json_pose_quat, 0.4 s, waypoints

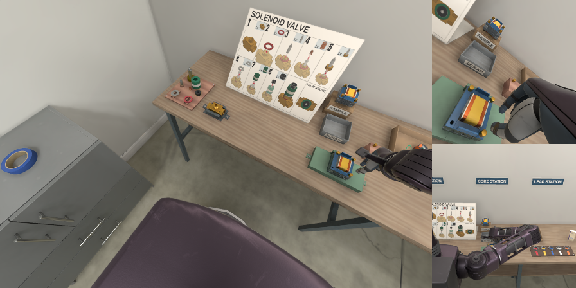R 489 -239 782, 0 0 -100, 97 -24 0, 8, tips 13 24 104, 13 54 105, 6 37 62, -8 34 55, -18 33 50. Base. Camera 106 33 1236, 42 26 -87, 53 -85 0
{"arm": {"position": [0.489, -0.239, 0.782], "rotation": [0.000, -0.786, -0.618, 0.001], "gripper": 0.008, "thumb": [0.013, 0.024, 0.104], "index": [0.013, 0.054, 0.105], "middle": [0.006, 0.037, 0.062], "ring": [-0.008, 0.034, 0.055], "little": [-0.018, 0.033, 0.050]}, "base": [0.000, 0.000, 0.000]}

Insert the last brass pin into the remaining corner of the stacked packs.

{"arm": {"position": [0.629, -0.287, 0.778], "rotation": [-0.002, -0.842, -0.540, 0.000], "thumb": [0.013, 0.025, 0.104], "index": [0.012, 0.054, 0.105], "middle": [0.006, 0.036, 0.062], "ring": [-0.009, 0.034, 0.055], "little": [-0.018, 0.033, 0.049]}}
